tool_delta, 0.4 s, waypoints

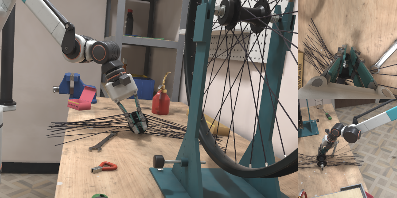R -8 234 956, 50 85 -15, -87 49 -11, 14. Camera 275, 1 15 99, 100 -10 0

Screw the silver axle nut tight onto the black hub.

R500494502443500489486
